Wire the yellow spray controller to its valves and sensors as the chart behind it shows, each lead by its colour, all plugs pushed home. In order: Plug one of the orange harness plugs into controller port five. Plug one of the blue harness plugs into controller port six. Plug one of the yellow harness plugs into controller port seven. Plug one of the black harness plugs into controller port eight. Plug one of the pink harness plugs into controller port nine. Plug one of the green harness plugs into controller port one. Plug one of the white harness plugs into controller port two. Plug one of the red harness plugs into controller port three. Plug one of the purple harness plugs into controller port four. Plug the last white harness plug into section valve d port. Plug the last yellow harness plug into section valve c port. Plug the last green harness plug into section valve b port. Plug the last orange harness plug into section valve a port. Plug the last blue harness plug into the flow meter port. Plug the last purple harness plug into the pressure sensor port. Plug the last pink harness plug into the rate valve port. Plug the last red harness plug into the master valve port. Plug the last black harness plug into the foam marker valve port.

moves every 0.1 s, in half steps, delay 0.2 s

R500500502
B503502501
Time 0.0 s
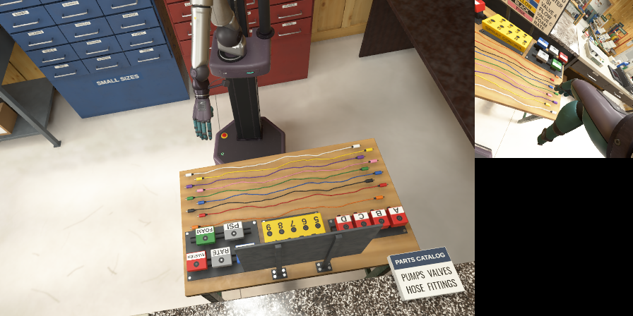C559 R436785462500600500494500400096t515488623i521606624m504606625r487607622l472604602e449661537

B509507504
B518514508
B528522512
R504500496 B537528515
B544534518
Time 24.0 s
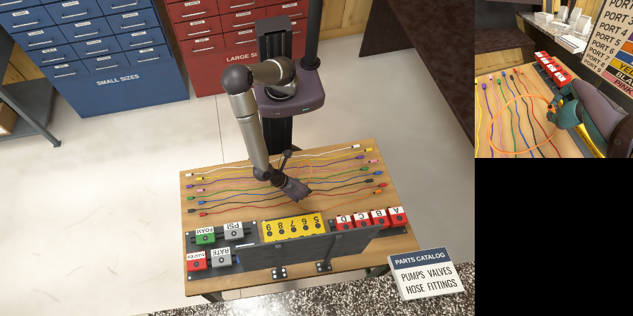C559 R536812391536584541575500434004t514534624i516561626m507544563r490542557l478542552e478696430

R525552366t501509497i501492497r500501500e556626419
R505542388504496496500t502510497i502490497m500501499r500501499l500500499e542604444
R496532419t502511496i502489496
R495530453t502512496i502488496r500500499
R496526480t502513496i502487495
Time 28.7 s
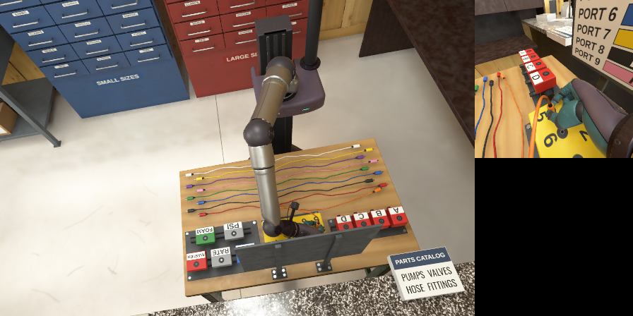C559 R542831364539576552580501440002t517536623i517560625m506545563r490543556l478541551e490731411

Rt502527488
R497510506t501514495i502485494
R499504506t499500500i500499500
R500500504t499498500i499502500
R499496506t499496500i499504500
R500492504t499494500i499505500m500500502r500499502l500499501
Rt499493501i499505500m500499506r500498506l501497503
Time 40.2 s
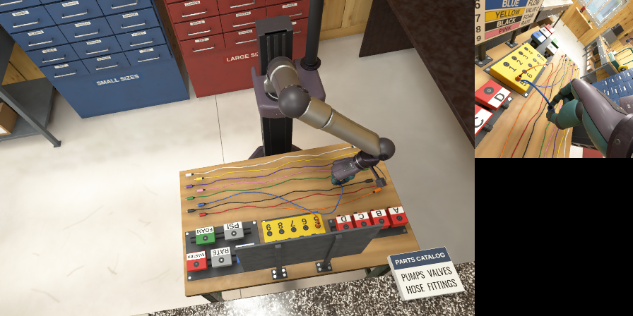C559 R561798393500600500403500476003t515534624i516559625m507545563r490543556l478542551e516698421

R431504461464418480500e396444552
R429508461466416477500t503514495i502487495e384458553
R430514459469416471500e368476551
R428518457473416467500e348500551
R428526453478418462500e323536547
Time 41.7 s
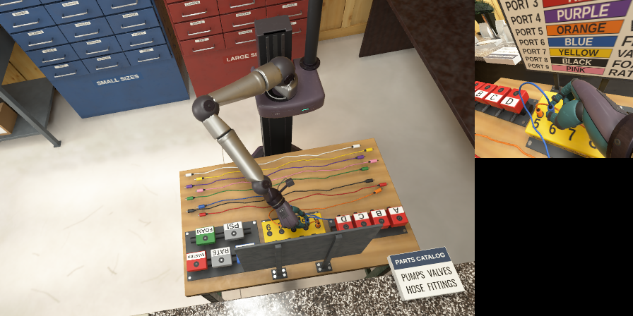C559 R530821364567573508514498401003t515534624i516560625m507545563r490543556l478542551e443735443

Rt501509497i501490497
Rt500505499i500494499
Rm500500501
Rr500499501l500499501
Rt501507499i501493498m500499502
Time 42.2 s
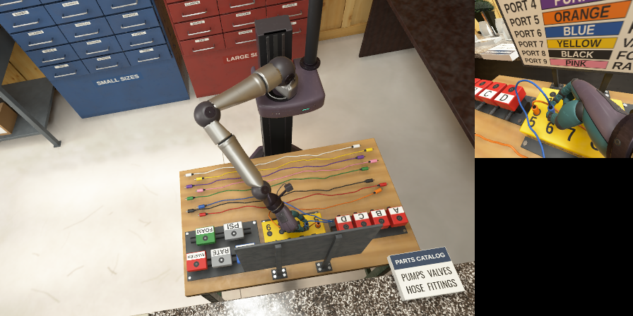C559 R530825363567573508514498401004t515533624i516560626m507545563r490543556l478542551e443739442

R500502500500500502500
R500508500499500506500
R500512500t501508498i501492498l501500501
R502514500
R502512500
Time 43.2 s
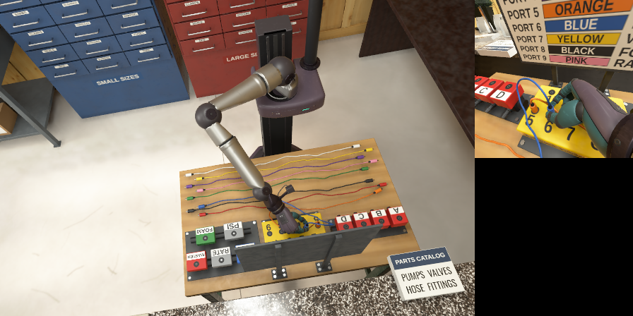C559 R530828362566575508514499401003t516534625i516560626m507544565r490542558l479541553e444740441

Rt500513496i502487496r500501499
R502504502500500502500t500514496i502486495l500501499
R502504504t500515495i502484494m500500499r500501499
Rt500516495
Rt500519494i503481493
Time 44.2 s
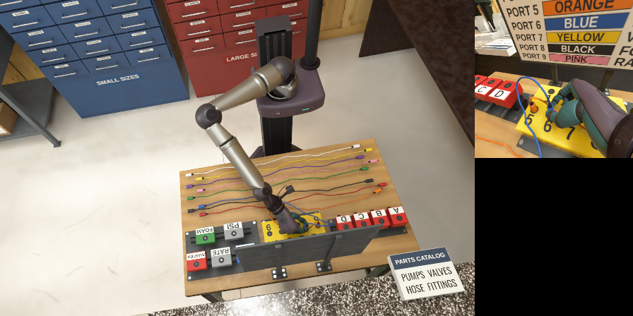C559 R529829362565575508514498401002t518535624i516559626m507545563r490543557l478542551e444741441

R501522506
R501524506
R501526506
hold
hold
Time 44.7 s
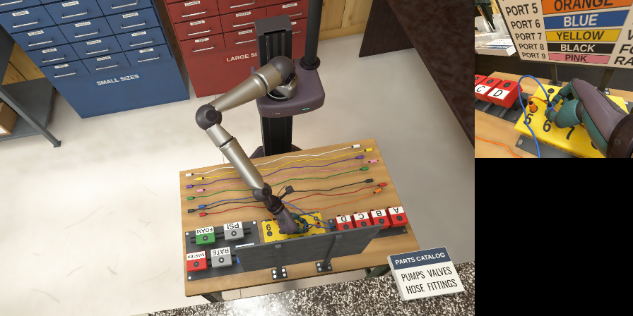C559 R529830362566575507514498401001t521536624i517559626m507545563r490543557l478542551e443743441

hold
hold
R503522506
R503524506
hold
R503526506
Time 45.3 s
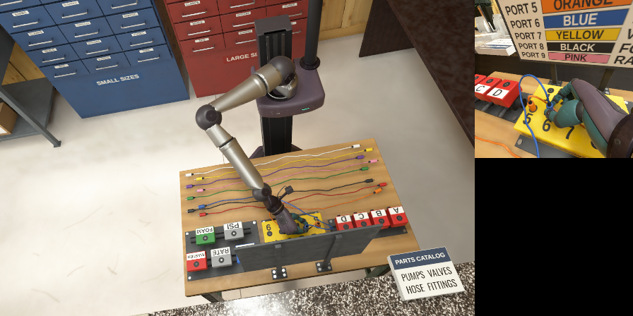C559 R529830362566575507514498401001t522536624i517560626m507545563r490543557l478542551e443743441

hold
hold
hold
R503526506
hold
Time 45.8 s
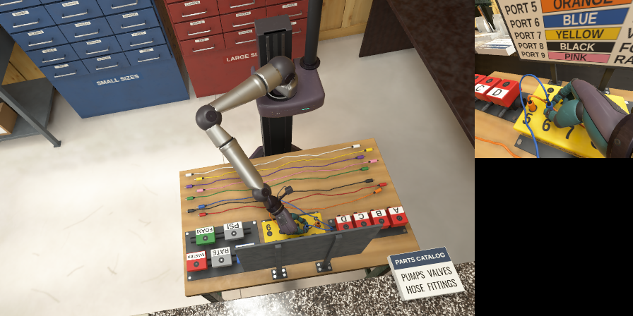C559 R529830362566575507514498401001t523537624i517560626m507545563r490543557l478542551e443744441

R505528507
R505528507
hold
hold
hold
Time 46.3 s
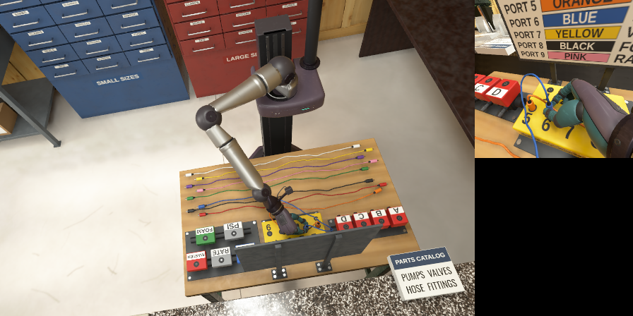C559 R529831362566575507514497401000t525537624i517559626m507545563r490543557l478542551e443745441

R505518507
R505510507
R505500507
R505494507
R506490505
R506490505
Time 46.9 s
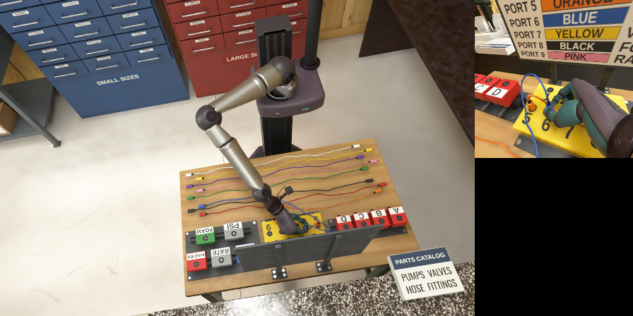C559 R529830362565575507514498401001t524536624i516559626m507545563r490543557l478542551e443743441

R506490505
hold
hold
R502494502
hold
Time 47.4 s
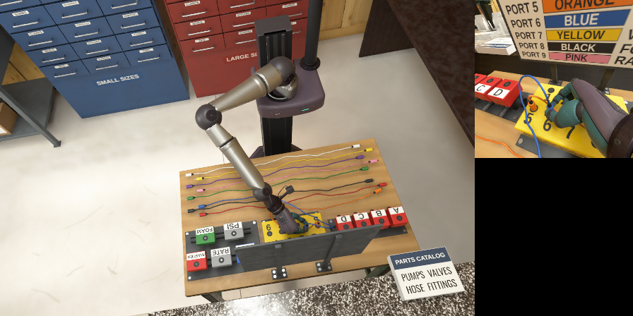C559 R529830363565576508514499401002t519536624i516559626m507545563r490543557l478542551e444741441

hold
R500498502t500527488i506471487
R502500502t498514495i503484494m500498503r500498503l501498502
Rt496499499i500500498m500500506r500498507l501497504
R502498502t496493500i499505499m500499507r500498508l500498504
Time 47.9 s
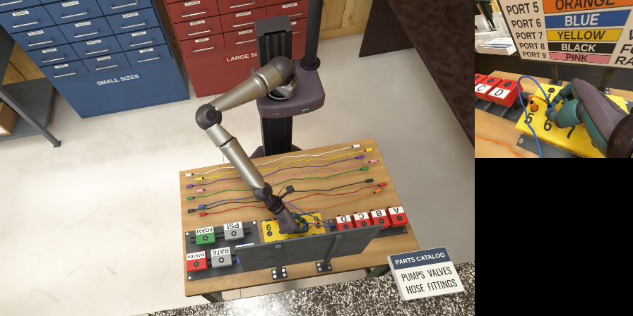C559 R529830363565576508514499401002t519535624i515560626m507544563r490543557l478542552e444741441

R500496502t496493500i499506499r500499506l500499503
R500494500500500502500t497493500r500499503
R500494500502500502500t499497500i499504500m499500502r500500502l500500502
R500492500t500500501i500501501m499500502
R500494500502500502500i500500501m500500502l500500502
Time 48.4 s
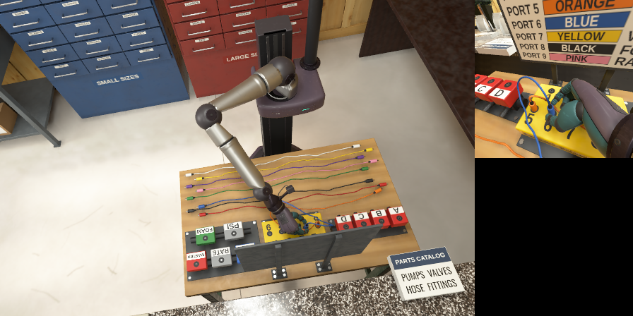C559 R529829363565576508514499401013t514527624i515566625m507543571r490540566l479539557e444740440

Rt501501500i500498500m500500502
Rm500500502l501500502
Ri500499500
hold
hold
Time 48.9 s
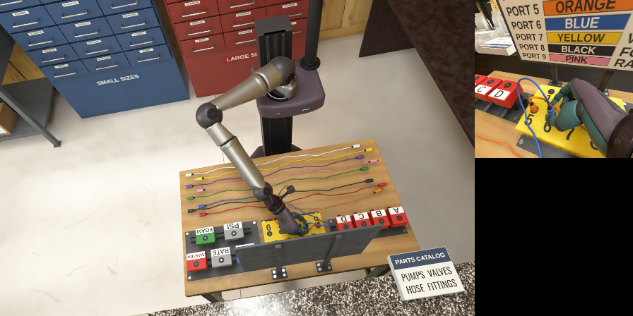C559 R529828362564576509514500401011t515528624i515566626m506543574r490540566l479539560e445738440

Rt500505500i500495500
hold
Ri501494500
Rt500499500i501494500
Rt500499500i501494500
Rt500504499i500496499
R502500504t500511498i501491497m500500498r500500498l500500498
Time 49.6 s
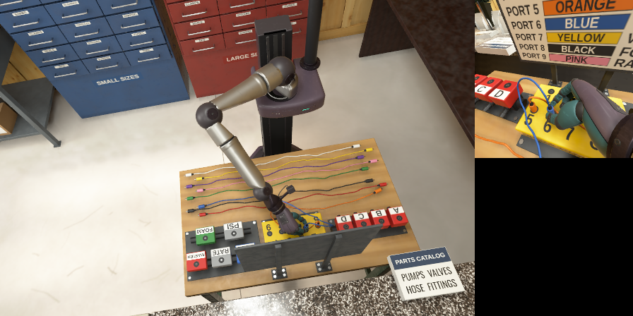C559 R529828362564576509514500401005t515531625i516560626m506543574r490540566l479539560e445738440

Rt501517495i502486494m500500497r500500497
Rt502517495i503485494m500500497l501500497
Rm500500497r500500497l501500497
Rm500500497r500500497
Rm500500497r500500497l500500498
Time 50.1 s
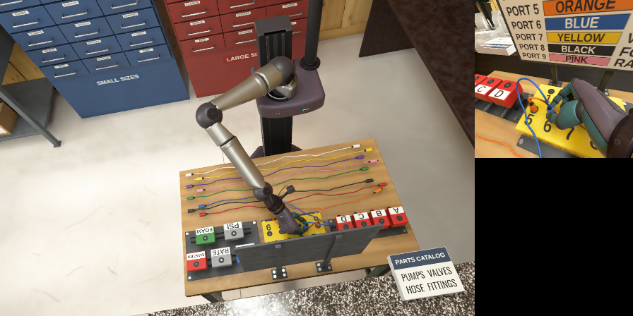C559 R529828362564576509514500401003t515533624i516558626m506543571r490540564l479539557e445738440

Rm500500497r500500497l500500498
hold
Rm500500497r500500497l500501498
hold
Rm500500497r500501498l500501498
R504500502
hold
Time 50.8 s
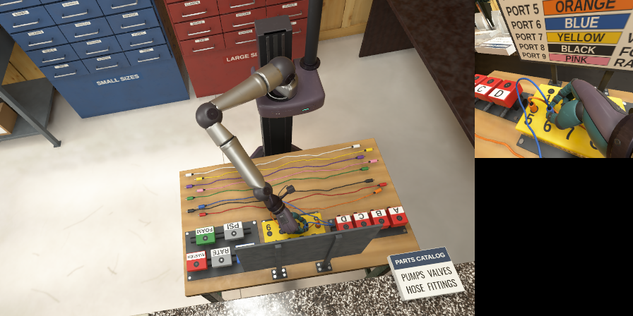C559 R529828362564576509514500401003t515533624i517558626m506544565r491540558l479540552e445738440

Rm500501499r499501499l500501499
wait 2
R500502500505500494500t502523491i503478490r500501500
R498506500509500489500t503531487i505471486
R498508500511500489500i504470485r500501499
R498512500507500493500
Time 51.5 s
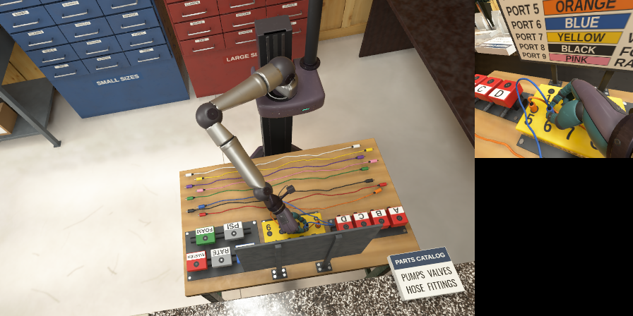C559 R529828362565576510514501401003t515533624i518558626m506545563r490542557l478541551e445739440

R500514502t504531486
R500518504
R500520504
R502520504
R502518504
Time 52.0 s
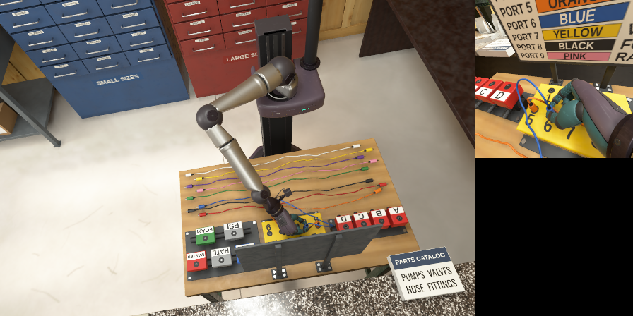C559 R529829362568572513514504401002t516534624i517558626m506544563r490543556l478541551e445742440

hold
hold
R504510504t502530487
R504502502t501522491i503478490m500500502r500499502l500499501
R504498502t499506498i500495497m500500504r500498506l501499503
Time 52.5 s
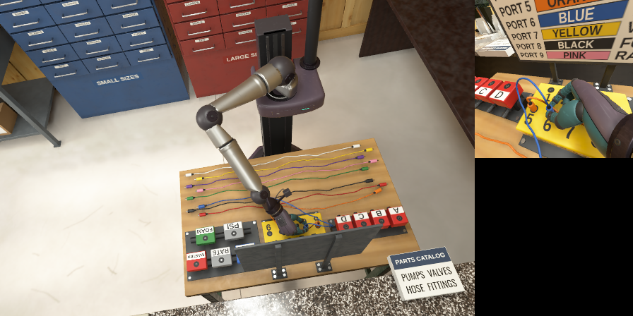C559 R529830362569572512514504401002t517534624i517558626m506545563r490543556l478541551e444742440

R504498502t499494500i499508500m500500507l501498507
R502498504t500493500i499510500m500499505l500499505
Rt500492500i499510500m500500503r500500502l500499503
Rt500495500i499508500m500500502r500500502l500500502
Rt500499500m500500502r500500502
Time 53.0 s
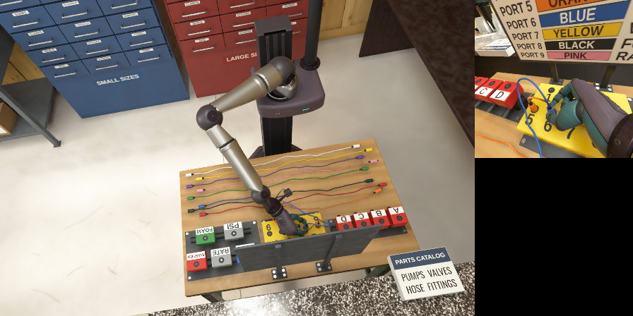C559 R529829362568572513514504401011t515529624i516565625m506544570r490541562l478539557e445741440

Rm500500502r500500502l500500502
Rm500500502r500500502
Ri500498500m500500502r500500502
Ri500497500
R500498500i500496500m500500502
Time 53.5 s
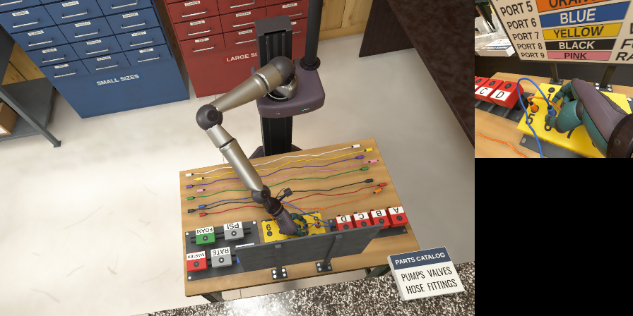C559 R529829362568572513514504401016t515526624i515571625m507544572r490540565l478539559e445741440

hold
hold
R500500502
hold
hold
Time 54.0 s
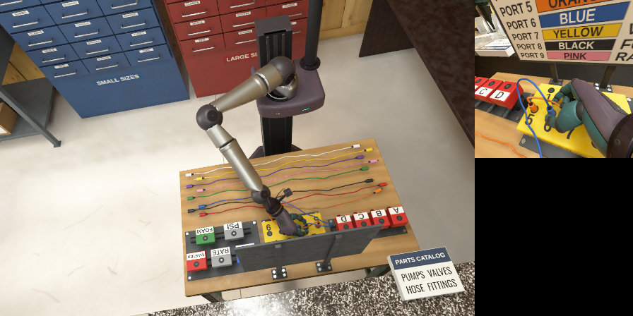C559 R529829362568572513514504401014t515526624i515567625m507544574r490541566l478539559e445741440

R488490501
R474478499
R452462495
R438450496
R430444499
R425444511
R407448531
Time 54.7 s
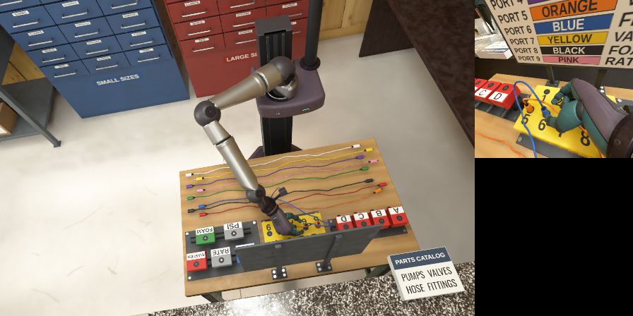C559 R522824361568572512514504401014t515526624i515567625m507544574r490541566l478539559e442735444

R384454555
R364464573
R357474586500500504500
R360484593496498518500
R364490597494498538500
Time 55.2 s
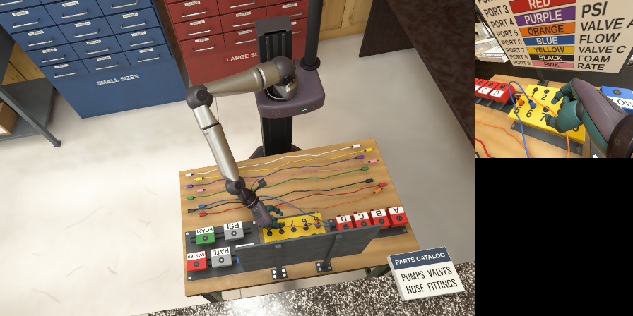C559 R500815369568572512513504401014t515526624i515567625m507544575r490541566l478539559e434728461

R370494600491496553500
R373498602490496565500
R375502604489496575500
R377508604486496581500
R379514605486496585500
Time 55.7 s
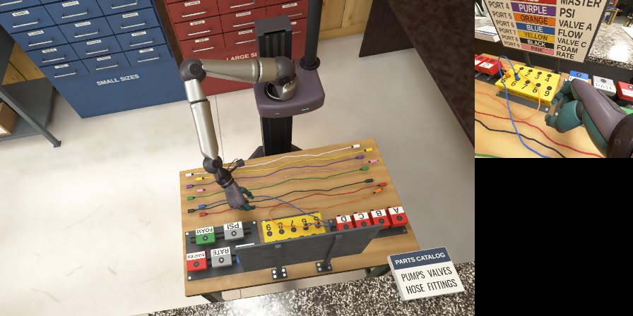C559 R472814388544589508514503401014t515526624i515567625m507544575r490541566l478539559e434710480

R381520605486496585500
R383524605486496585500
R385530605486496583500
R385540605486496581500e513484493
R385548603487498575500e486520499
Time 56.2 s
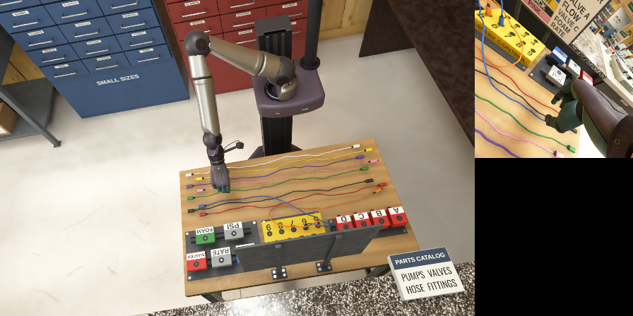C559 R446818409488599499515501401014t515526624i515567625m507544575r490541566l478539559e443693487

R392560598488498565500e463554506
R401568589491500553500e450576517
R425572567494500536500
R451566545
R476548524
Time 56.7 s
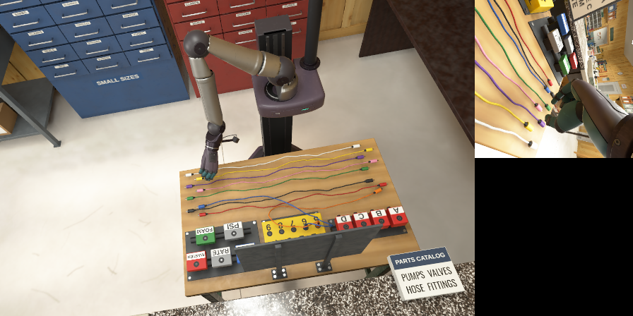C559 R422828428445583491516500401014t515526624i515567625m507544575r490541566l478539559e437702489

hold
hold
hold
hold
hold
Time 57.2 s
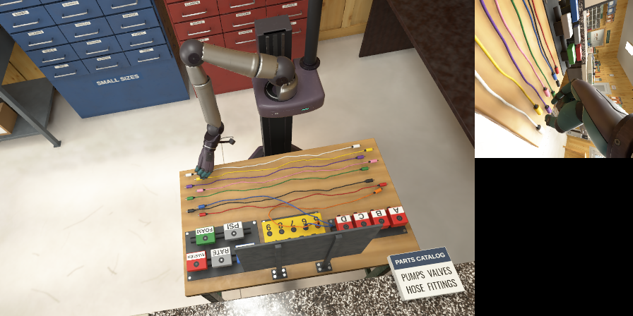C559 R417836432441580490516500401014t515526624i515567625m507544575r490541566l478539559e433709490

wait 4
R498516500497498512500
R492534499493496525500
R492548499492494535500
R494548499492494539500
R498542502495496530500e477576486
R502534502
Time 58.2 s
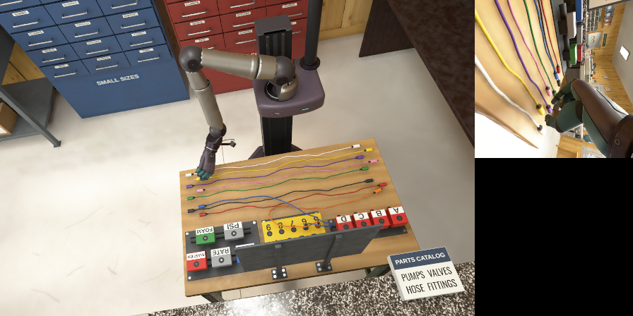C559 R415841431432572487518499402014t515526624i515567625m507544575r490541566l478539559e430719486

R500526502
R502518500
R502510500
hold
hold
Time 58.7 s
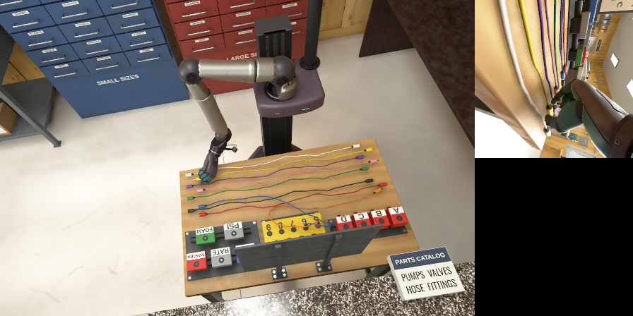C559 R415846431425564485520499402014t515526624i515567625m507544575r490541566l478539559e428727485

hold
R502500500t500504500i500496500
hold
Ri500496500
Rt500503500i500496500
Rt500503500i501496500
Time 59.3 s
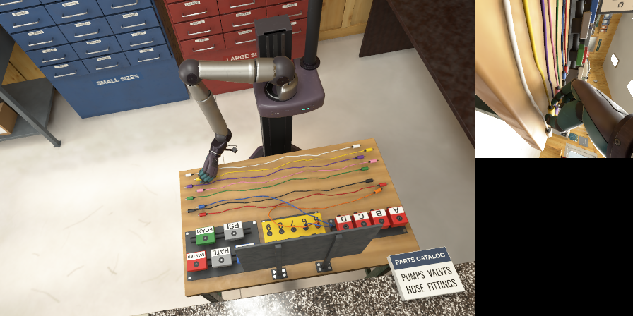C559 R415847431425564485520499402009t515529624i515564625m507544575r490541566l478539559e428727485

Rt500503500i501496500
Rt500504500i501496500
Rt500502499i500498499
Rt501506498i501493498m500500498r500500499l501500499
Rt501510497i501489496m500500497r500500497l501500497
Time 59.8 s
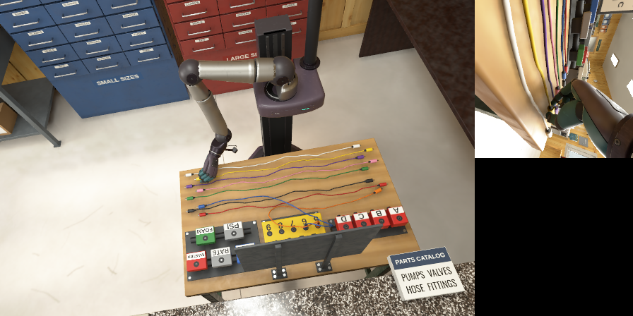C559 R415847431425564485520499402005t515532624i516560626m507544575r490541566l478539559e428727485

Rt501507498i501493498
Rt500505499i500496499m500500497r500500497
Rm500500497r500500497l500500498
Rm500500497l500501498
Rt501506498i501494498m500500497r500500497l500501498
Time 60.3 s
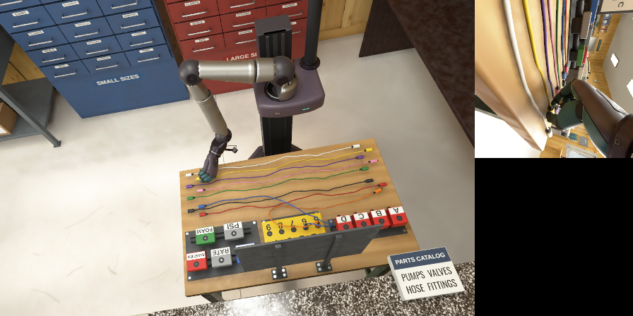C559 R415847431425564485520499402004t515532624i516559625m507544570r490540562l479539556e428727485

hold
Rm500500497r500501498l500501498
R504484500
R506458499
R517420490501500492500e523412506
R531384475504500480500e548362505
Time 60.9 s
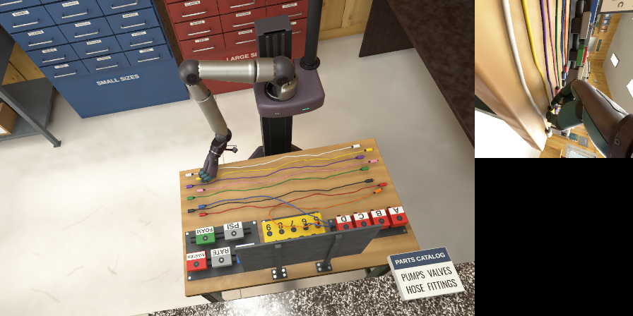C559 R415845431425564485520499402004t515532624i516559625m507544566r490541559l478541553e428726485

R552362459507500469500e570332503
R572360445508500459500e589326497
R591370433509502453500e599342494
R602384422509502449500t500506499m500500499r500501499e597368495
R611398416511502445500t500507498i501494498
